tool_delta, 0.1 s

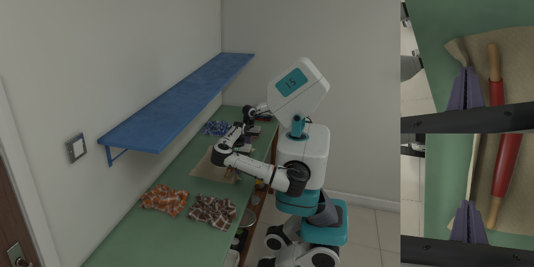R 247 958 1673, 0 100 -1, -93 0 36, 2. L 166 959 1463, 0 100 0, -93 0 36, 2. Base. Camera 999, -2 44 90, 100 4 0

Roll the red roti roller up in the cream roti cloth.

R500513486500500500502 L500513486500501500502 B500500500
